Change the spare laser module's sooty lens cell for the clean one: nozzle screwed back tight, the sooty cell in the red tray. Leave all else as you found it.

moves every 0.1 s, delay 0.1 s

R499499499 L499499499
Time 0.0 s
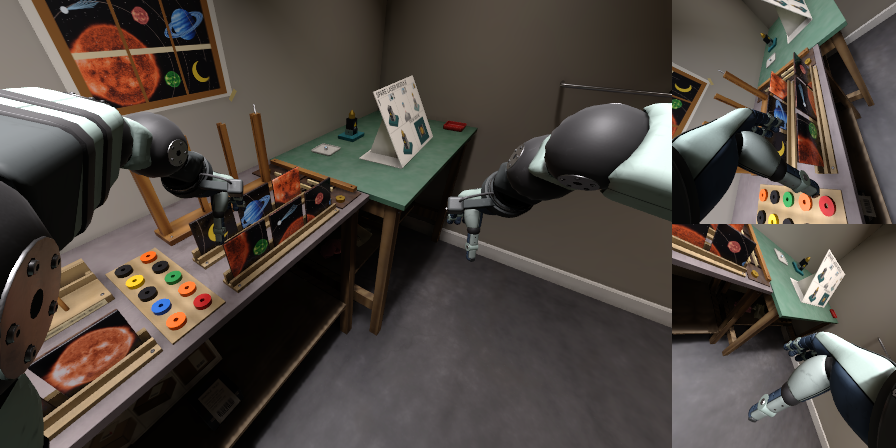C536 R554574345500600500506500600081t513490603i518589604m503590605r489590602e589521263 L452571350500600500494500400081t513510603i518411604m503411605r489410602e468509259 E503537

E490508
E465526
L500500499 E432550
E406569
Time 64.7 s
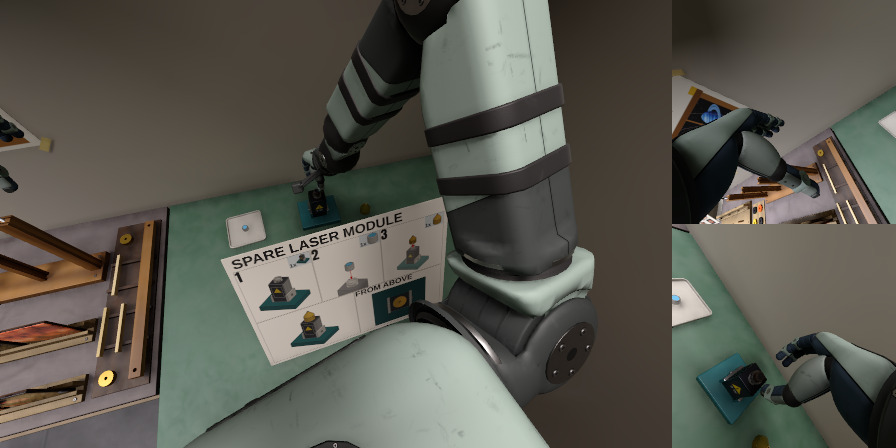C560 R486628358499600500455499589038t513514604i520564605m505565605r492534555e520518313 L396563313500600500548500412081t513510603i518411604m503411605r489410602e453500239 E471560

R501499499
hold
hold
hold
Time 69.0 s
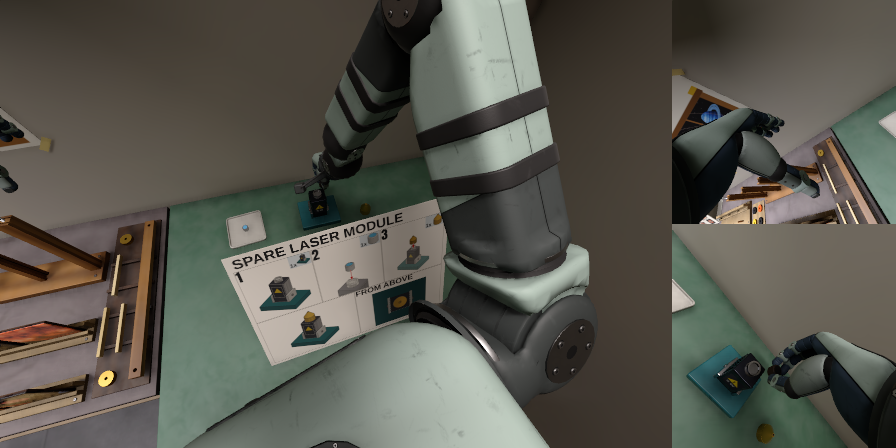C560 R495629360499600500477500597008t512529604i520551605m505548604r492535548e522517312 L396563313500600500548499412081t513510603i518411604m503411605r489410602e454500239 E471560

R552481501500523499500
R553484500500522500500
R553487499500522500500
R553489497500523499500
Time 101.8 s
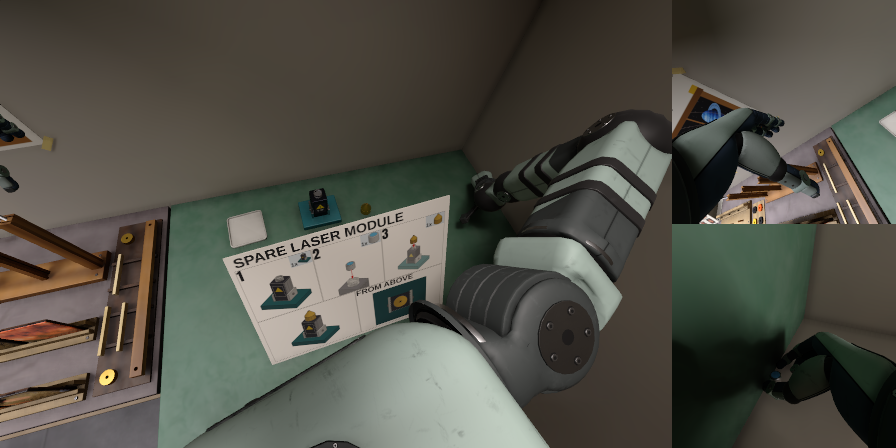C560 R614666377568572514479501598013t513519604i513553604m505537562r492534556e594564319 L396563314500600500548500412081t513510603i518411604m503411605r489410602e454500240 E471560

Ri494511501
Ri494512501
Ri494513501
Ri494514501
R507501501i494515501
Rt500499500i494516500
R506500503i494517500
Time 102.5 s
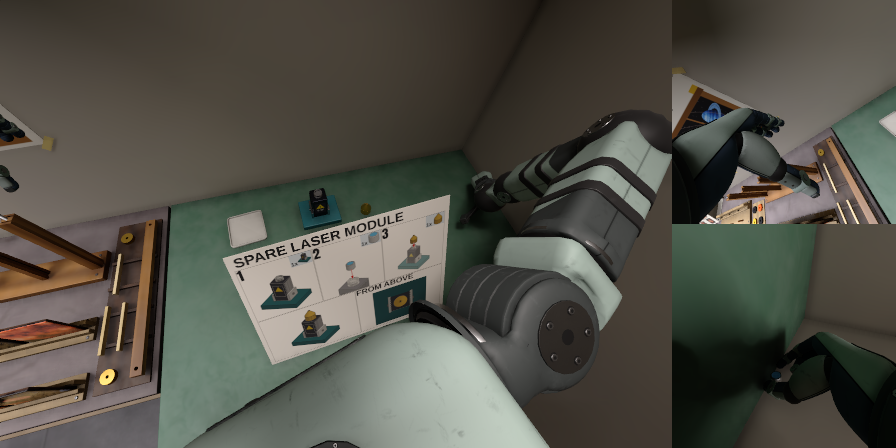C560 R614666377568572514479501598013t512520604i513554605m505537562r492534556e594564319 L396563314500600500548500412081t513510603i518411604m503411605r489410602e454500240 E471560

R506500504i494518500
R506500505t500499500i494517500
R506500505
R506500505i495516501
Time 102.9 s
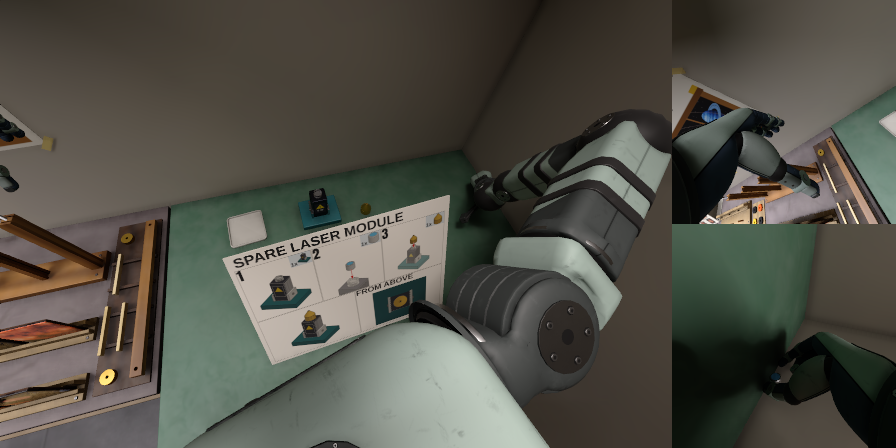C560 R614666378568572514479501598018t512517604i512559604m505537562r492534556e594564320 L396563314500600500548500412081t513510603i518411604m503411605r489410602e454500240 E471560

Rt501505499i499505501
Rt501512498i501494500m500500498r500500498
Rt502518496i502487497m500500497
Rt501514497r500500497
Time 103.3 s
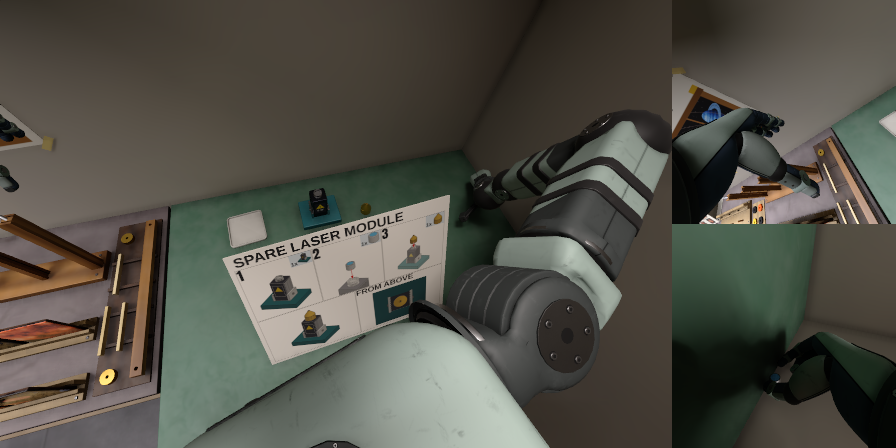C560 R613666379568572514479501598010t513524603i513555604m505537561r492534555e593565320 L396563314500600500548499412081t513510603i518411604m503411605r489410602e454500240 E471560

Rt500505499i500494499m500500497
Rt499496502i499502502m500500497r500500498
Rt499491503i499507503r500500498
Rt499489502i499509502m500500499r500501499
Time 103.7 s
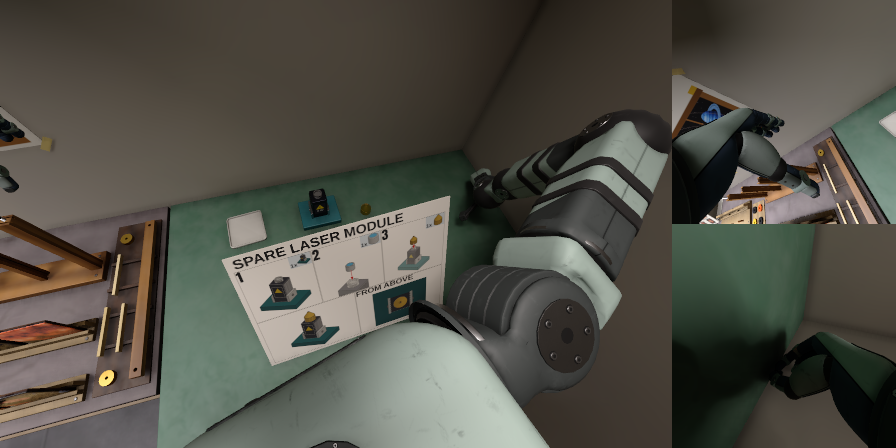C560 R613666379568572514479500598000t514531602i514549604m505537557r492534552e593565319 L396563313500600500548499412081t513510603i518411604m503411605r489410602e454500240 E471560

Rt499494501i499507501m500500501r500501500
Rt499493501i499508501m500500502r500500502
hold
R504501499
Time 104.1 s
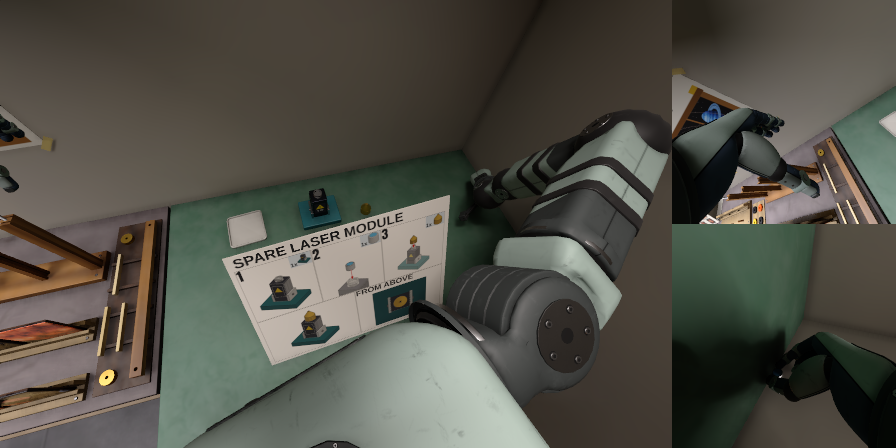C560 R614666379568572514479501598005t514527603i514552604m506537559r492534553e593565320 L396563313500600500548499412081t513510603i518411604m503411605r489410602e454500240 E471560

R502500498t499499501i499502501m500500502r500500501
R500499496t499495501i499506501
R496498495
R491496494t499495501
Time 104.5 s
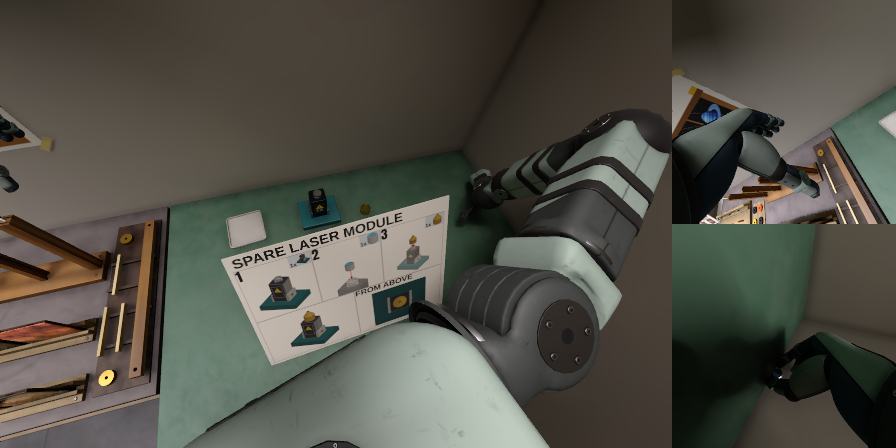C560 R612666378568572514479501598010t513523604i513556604m506537560r492534553e593564319 L396563313500600500548499412081t513510603i518411604m503411605r489410602e453500240 E471560

R488495494i499503501m500500502r500500502
R492495496t500497501i499502501
Rt500498500
hold
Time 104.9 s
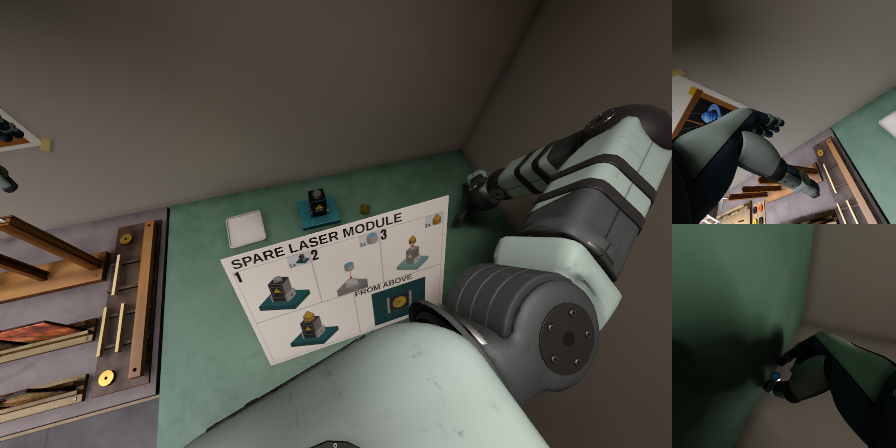C560 R609665377568572514479501598016t512520605i512560605m506536562r492534555e592563319 L396563313500600500548499412081t513510603i518411604m503411605r489410602e453500240 E471560

hold
Rt500498500i500501500
Rt500496500i500504500
hold
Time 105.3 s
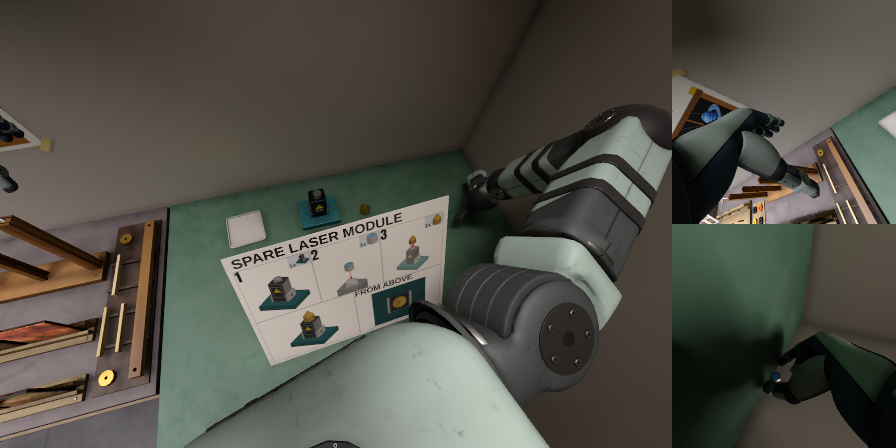C560 R609665377568572514479501598018t512518604i512561606m506536562r492534555e592563319 L396563313500600500548499412081t513510603i518411604m503411605r489410602e453500239 E471560

hold
hold
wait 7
R502499494500501500500
R505500489500502500500
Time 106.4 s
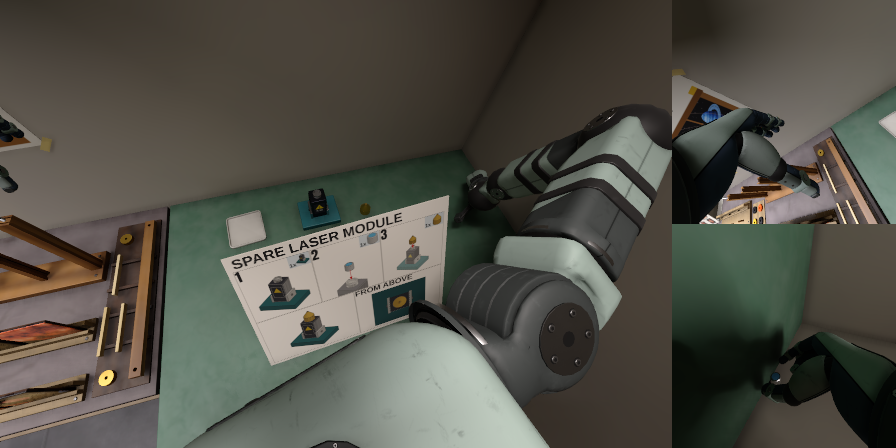C560 R609665377568572514479501598022t512516604i512564606m506537562r492534555e592563319 L396563313500600500548499412081t513510603i518411604m503411605r489410602e453500240 E471560

R506500489500502500500
R506500492500502499500
R505500496
R504500498
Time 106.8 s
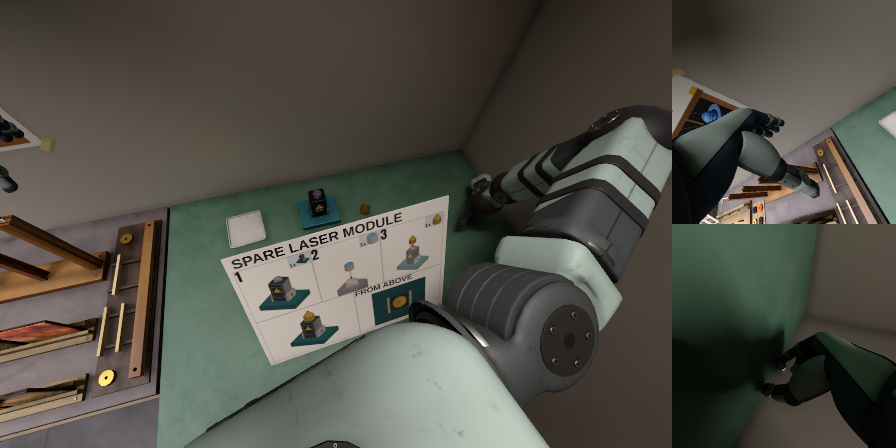C560 R612666373569571511482501598022t512516604i512564606m506537562r492534555e593563318 L396563313500600500548500412081t513510603i518411604m503411605r489410602e453500240 E471560

R502499499
hold
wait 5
R502499499
R503499499
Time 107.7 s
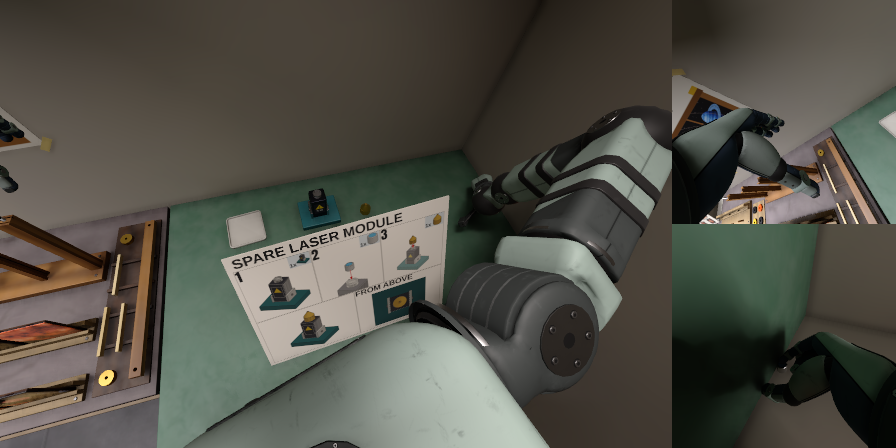C560 R613666373569572512482501598022t512516604i513563605m506537562r492534555e593563318 L396563313500600500548499412081t513510603i518411604m503411605r489410602e453500240 E471560

R504499499
hold
R504499499i499501499
Re504504497
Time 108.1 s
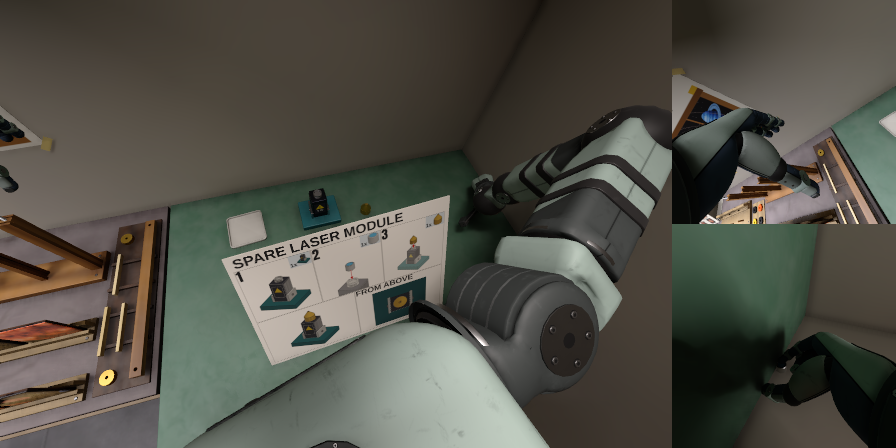C560 R613666373569572512482501598022t512516604i513563605m506537562r492534555e594562319 L396563313500600500548499412081t513510603i518411604m503411605r489410602e453500240 E471560

hold
R503499499501501500500
Ri498502501
hold
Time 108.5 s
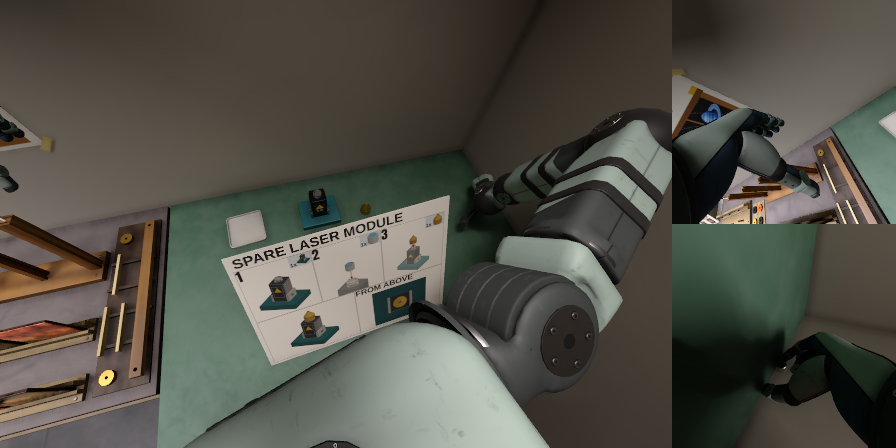C560 R613666374568572512482501598022t512515604i513563605m506537562r492534555e595563318 L396563313500600500548499412081t513510603i518411604m503411605r489410602e453500240 E471560

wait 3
Ri497503500
R503499500
R502499502
R502499502i498504501
R502499502i498505501
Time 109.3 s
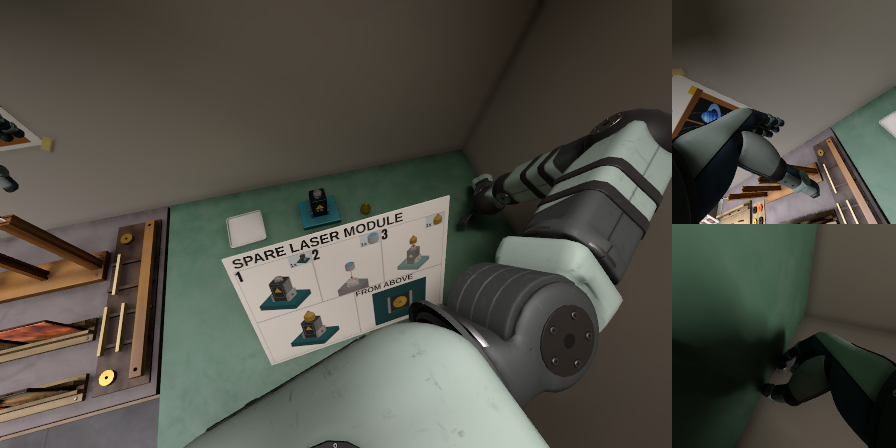C560 R613666374568572512482501598021t512515604i513561605m506537562r492534555e594563318 L396563313500600500548499412081t513510603i518411604m503411605r489410602e453500240 E471560

R502499503i498506501
R503499503
R503499503i498506500
Ri500501500
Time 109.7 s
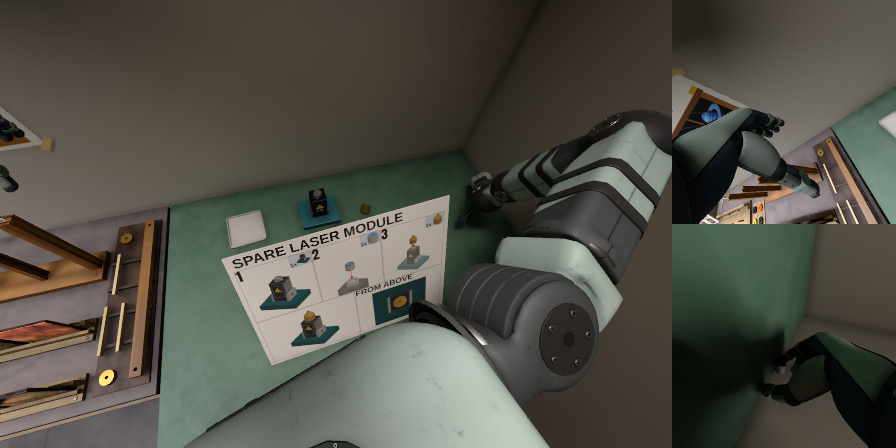C560 R613666375569572512482501598023t512515604i512565606m506537562r492534555e594564318 L396563313500600500548499412081t513510603i518411604m503411605r489410602e453500240 E471560

Ri500502500
hold
hold
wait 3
R501495498i500502500
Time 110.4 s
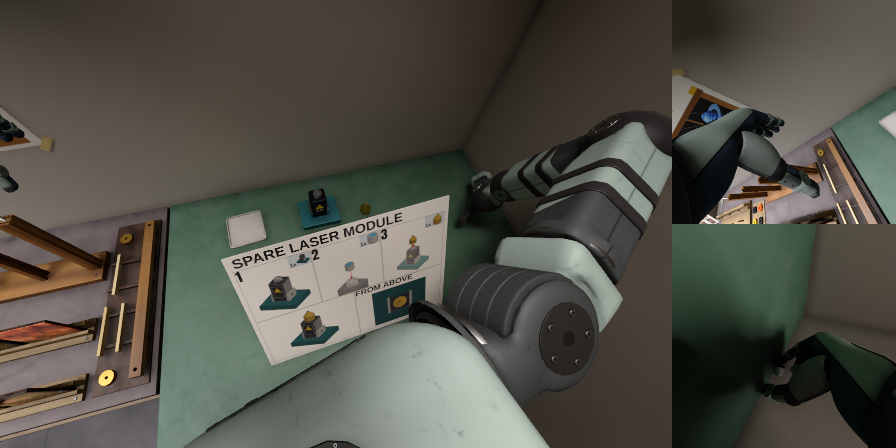C560 R613666376569572512482501598023t512515604i512564606m506537562r492534555e594564318 L396563313500600500548499412081t513510603i518411604m503411605r489410602e453500240 E471560

R500491498
R500489498
R500490496
R502493493
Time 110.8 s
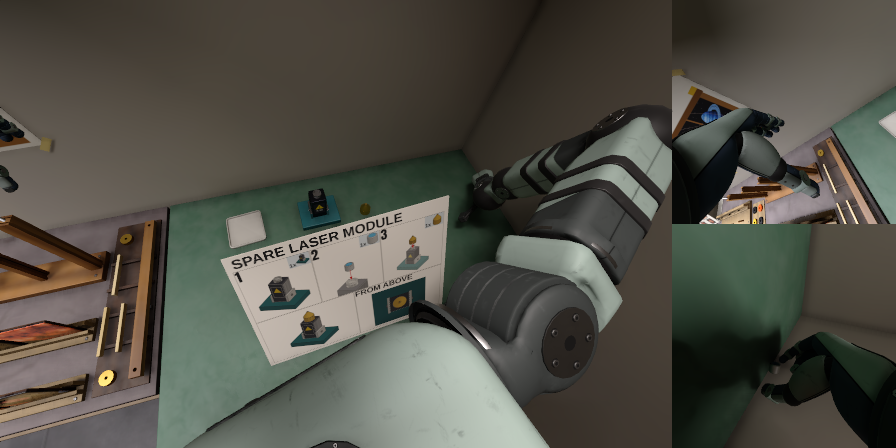C560 R613663375569572512482501598023t512515604i513566606m506537562r492534555e594560318 L396563313500600499548499412081t513510603i518411604m503411605r489410602e453500239 E471560

R503497493i500499499
R503499495
hold
Ri499498500
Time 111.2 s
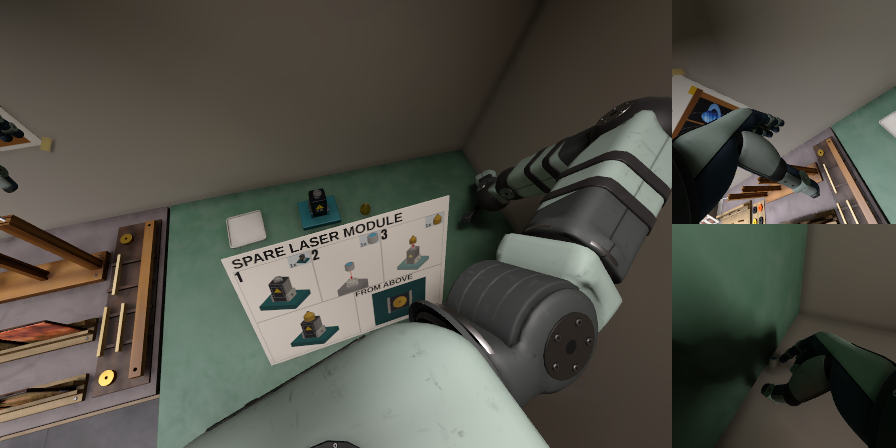C560 R613662374569572512482500598023t512515604i513566605m506537562r492534555e593559318 L396563313500600500548499412081t513510603i518411604m503411605r489410602e453500239 E471560

hold
Ri499497501
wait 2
R502501498i500497500
R502503498
hold
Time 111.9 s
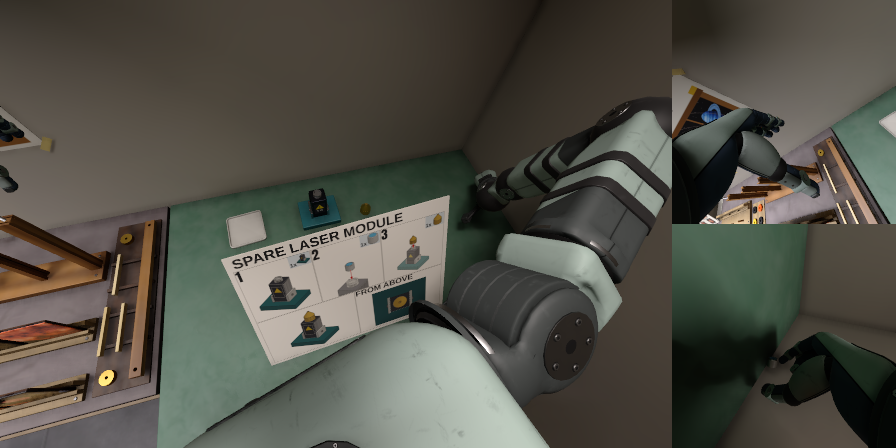C560 R613662374569572512482500598022t512515604i513563606m506537562r492534555e594560318 L396563313500600500548499412081t513510603i518411604m503411605r489410602e453500240 E471560

R502501498i499498499
R501501497i499499499
R501501495
R500500494i500499500
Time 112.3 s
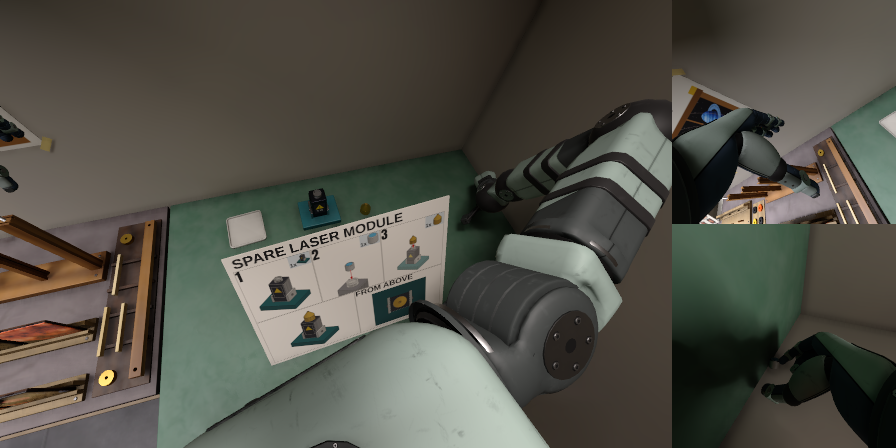C560 R613663373569572512482500598022t512515604i512564605m506537562r492534555e594560318 L396563313500600500548499412081t513510603i518411604m503411605r489410602e453500239 E471560

R500500494
R499500495
R498500495i501500500
R498499495i500501500
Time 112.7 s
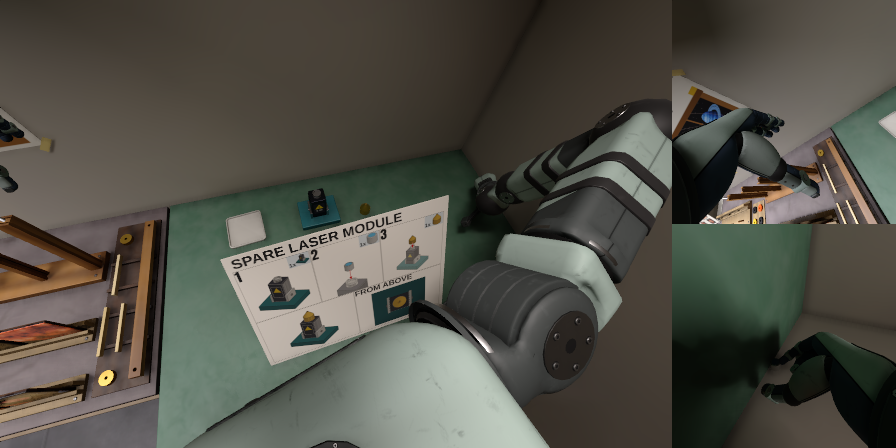C560 R613663371569572512483501598022t512515604i512562605m506537562r492534555e593560318 L396563313500600500548499412081t513510603i518411604m503411605r489410602e453500240 E471560

R498499495i500501500
R498500495
R498500496
R499499497
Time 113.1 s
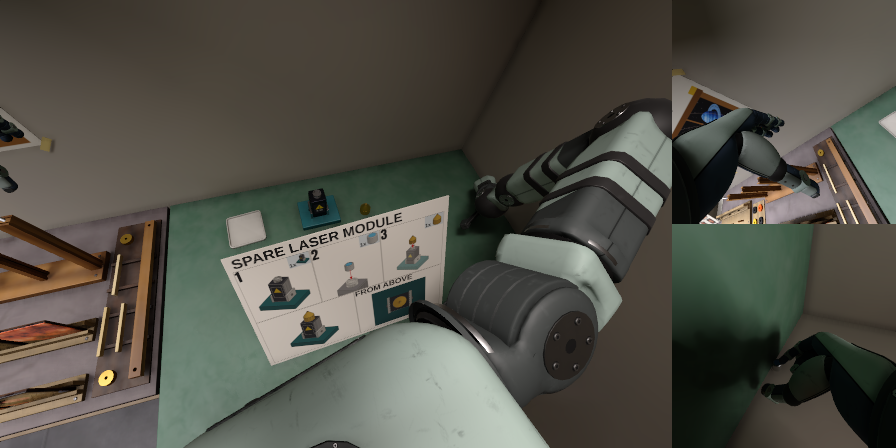C560 R612664370569572512483501598022t512515604i512563605m506537562r492534555e593560318 L396563313500600500548499412081t513510603i518411604m503411605r489410602e453500240 E471560

hold
hold
hold
R501496499
R503493499
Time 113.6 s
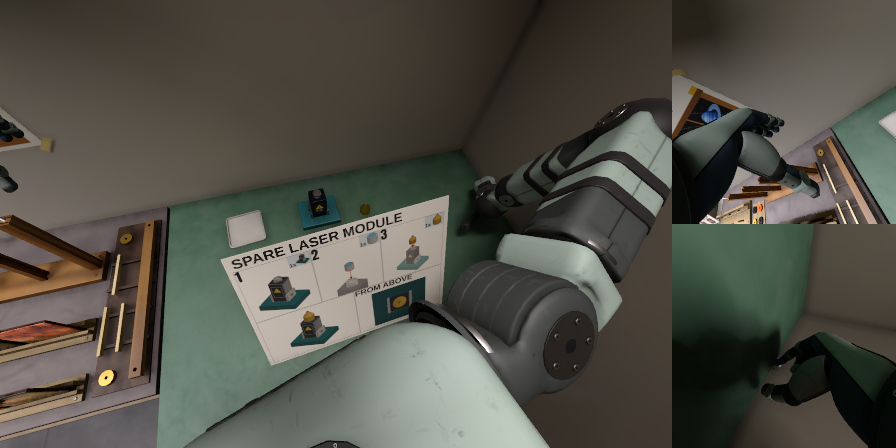C560 R613663370569572512483501598022t512515604i512563605m506537562r492534555e593559318 L396563313500600500548499412081t513510603i518411604m503411605r489410602e453500240 E471560

R505494500e502498498
R506497500e502500498
R505499499
hold
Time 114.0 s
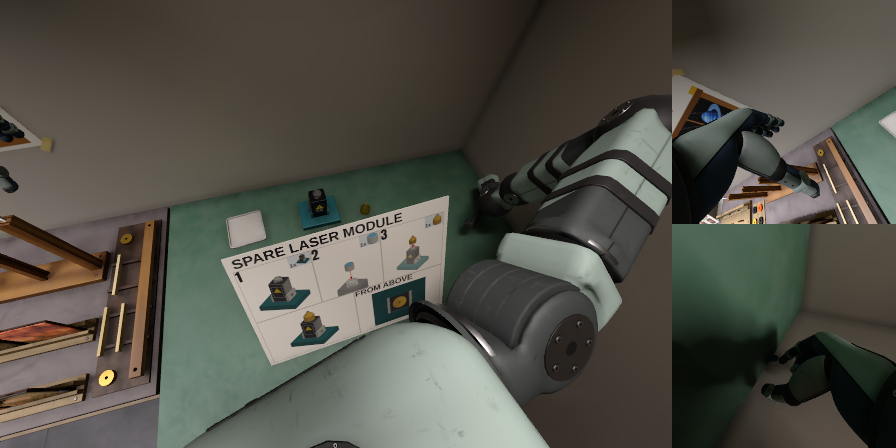C560 R614662370568572512482500598022t512515604i513563605m506537562r492534555e593558318 L396563313500600500548499412081t513510603i518411604m503411605r489410602e453500240 E471560

hold
R502499499i500501500
hold
Ri499502501
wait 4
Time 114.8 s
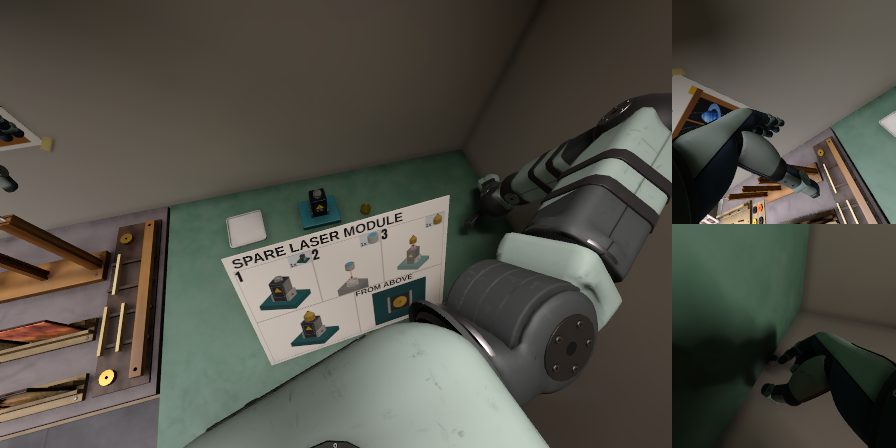C560 R614662370568572512482500598022t512515604i513563606m506537562r492534555e594558318 L396563313500600500548499412081t513510603i518411604m503411605r489410602e453500240 E471560

R502501500i499503500
R502502500
R501501499
R500501499
R497501499i499503500
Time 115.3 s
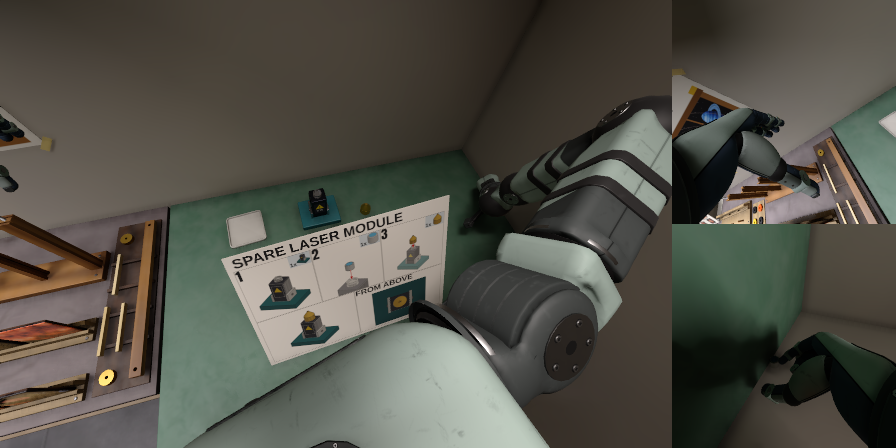C560 R614663370569572512482500598022t512515604i513563605m506537562r492534555e594559318 L396563314500600500548499412081t513510603i518411604m503411605r489410602e453500240 E471560

R495501498
R493501497i500501500
R493501497i501499500
R491501497i501498500
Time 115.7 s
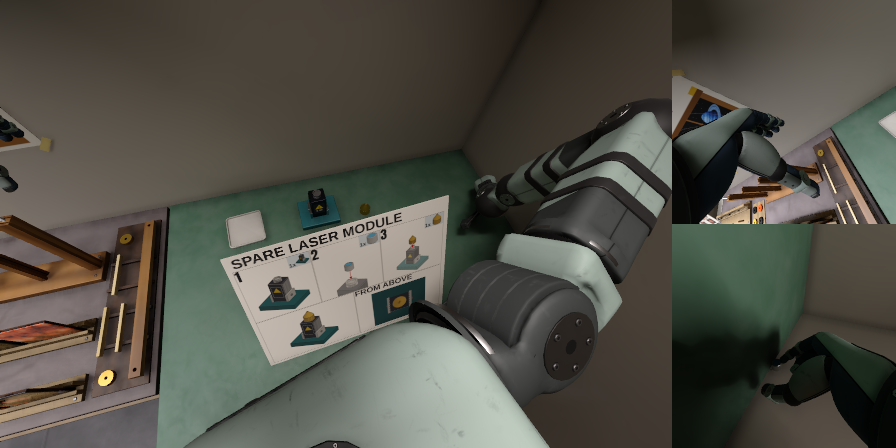C560 R612664370569572512483501598023t512515604i512566606m506537562r492534555e594560317 L396563313500600499548499412081t513510603i518411604m503411605r489410602e453500239 E471560

R490499497
R493498497
hold
hold
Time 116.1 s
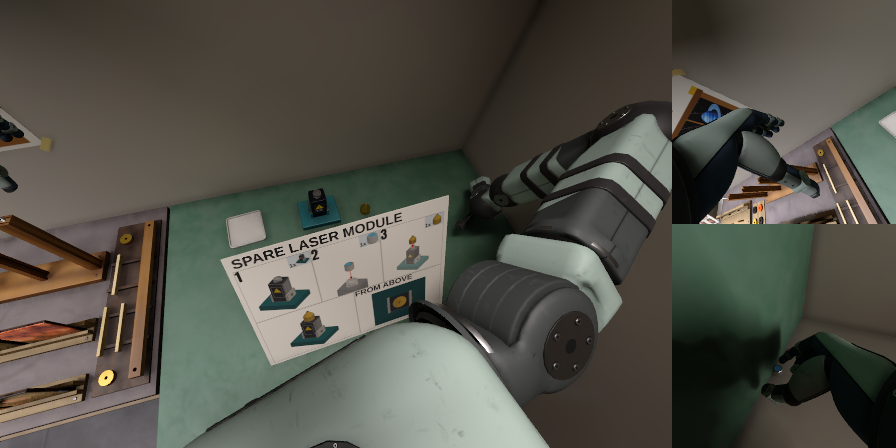C560 R609664369569572512483501598023t512515604i513564606m506537562r492534555e594560317 L396563313500600500548499412081t513510603i518411604m503411605r489410602e453500240 E471560

hold
R505502500
R509504502
R510503502
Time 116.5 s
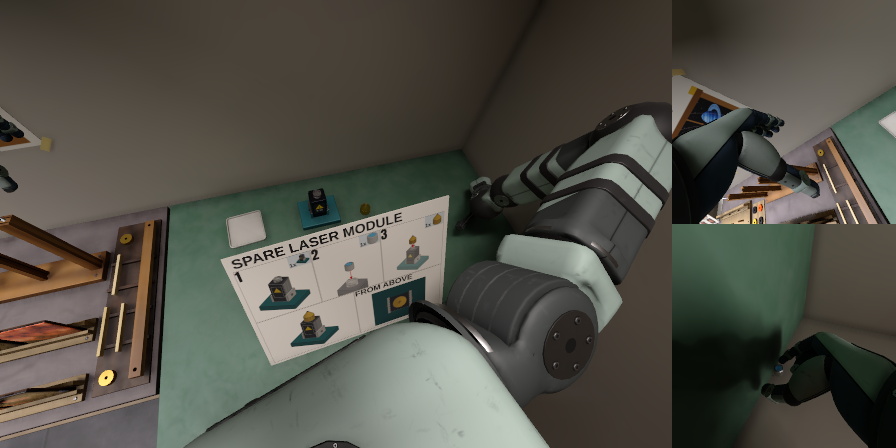C560 R611665370569572512483501598023t512515604i513564606m506537562r492534555e594561317 L396563313500600500548499412081t513510603i518411604m503411605r489410602e453500240 E471560

R509501501e504505497
R506500500e504505497
R504499501e501501499
R503499502
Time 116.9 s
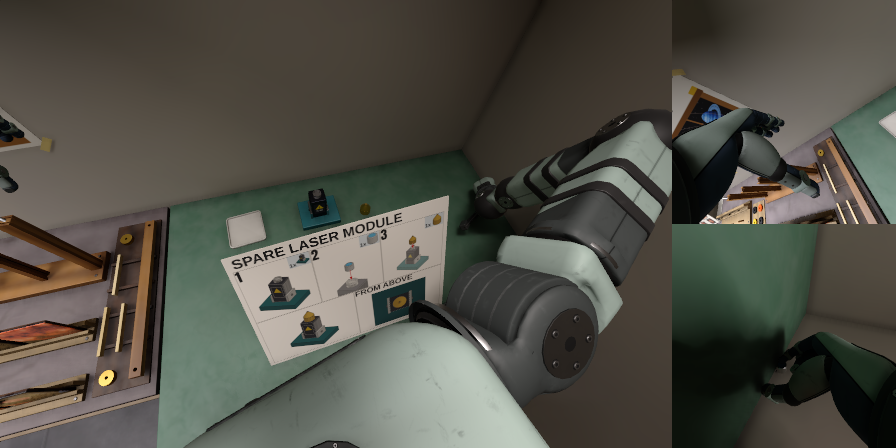C560 R613666371568572512482501598022t512515604i513563605m506537562r492534555e595562317 L396563313500600500548500412081t513510603i518411604m503411605r489410602e453500240 E471560

R502499503
R501499503
R501499504i498504500
R502499505
